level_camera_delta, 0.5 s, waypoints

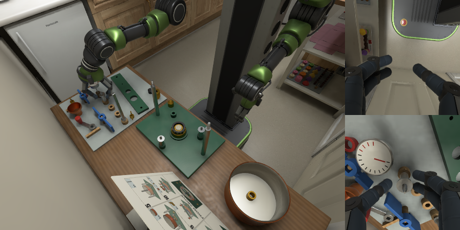R -326 568 546, -1 100 0, 97 1 23, 33, tips 0 -25 145, 12 24 147, -12 24 147. L 296 700 518, 0 100 0, 72 0 70, 34, tips 0 26 146, 12 -25 147, -12 -25 147. Base. Camera 1429, -3 80 60, 100 4 0

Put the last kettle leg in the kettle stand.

R500507500500500500501t500500500i500500500m500500500 L500500500500500500501t500500500i500500500m500500500 B500500500
